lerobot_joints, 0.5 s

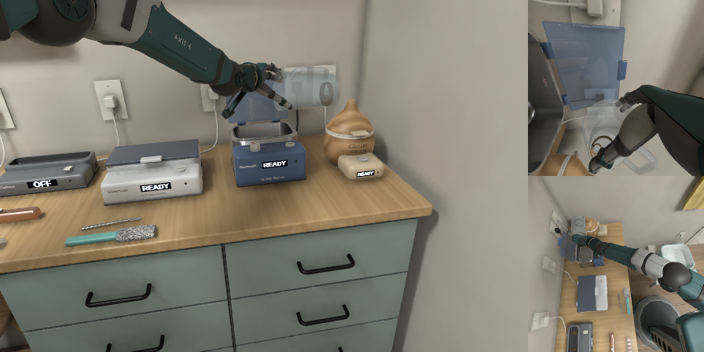R joints -49 81 39 -21 -47, 651 665 983, 80 26 -54, 0 90 43, 96, tips 15 -14 122, 21 101 125, 4 99 126. Torso joints 709. Camera 455 -226 1198, 13 88 -46, 99 -17 -4
{"j1.pos": -49.3, "j2.pos": 81.3, "j3.pos": 39.3, "j4.pos": -20.8, "j5.pos": -47.1, "grip.pos": 100, "thumb_x.pos": 14.7, "thumb_y.pos": -14.4, "thumb_z.pos": 122.0, "index_x.pos": 20.8, "index_y.pos": 101.0, "index_z.pos": 124.8, "middle_x.pos": 4.2, "middle_y.pos": 99.3, "middle_z.pos": 125.9, "t1.pos": 709.5}

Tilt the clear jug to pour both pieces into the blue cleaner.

{"j1.pos": -49.9, "j2.pos": 85.1, "j3.pos": 36.8, "j4.pos": -22.3, "j5.pos": -60.6, "grip.pos": 88, "thumb_x.pos": 14.8, "thumb_y.pos": 22.3, "thumb_z.pos": 126.7, "index_x.pos": 20.4, "index_y.pos": 77.5, "index_z.pos": 128.0, "middle_x.pos": 4.2, "middle_y.pos": 82.5, "middle_z.pos": 124.9, "t1.pos": 709.5}
